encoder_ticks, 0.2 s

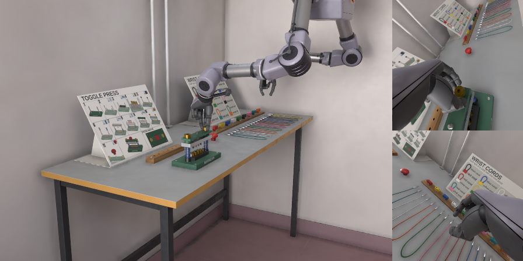R joints -23 22 119 31 -58 -5, 352 -299 182, -4 13 -99, 96 26 0, 13, tips 15 27 125, 22 67 126, 5 43 74, -11 40 66, -27 38 59. L joints -14 33 100 60 -60 -51, 365 366 128, -2 0 -100, -68 73 1, 33, tips 16 -22 124, 23 -70 125, 5 -70 125, -12 -41 60, -27 -38 54. Torso joints 674. Base. Camera -412 1809 496, 48 -85 -23, -87 -49 0
1787,2301,3402,2404,1389,1994,13,15,27,125,22,67,126,5,43,74,-11,40,66,-27,38,59,1892,2421,3184,2727,1371,1472,33,16,-22,124,23,-70,125,5,-70,125,-12,-41,60,-27,-38,54,674,0,0,2048

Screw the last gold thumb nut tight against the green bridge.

1787,2300,3402,2402,1389,1994,13,15,27,125,22,67,126,5,43,74,-12,40,66,-27,38,59,1822,2344,3243,2439,1503,1868,35,16,-21,124,23,-72,126,5,-71,125,-12,-40,65,-27,-38,58,674,0,0,2048
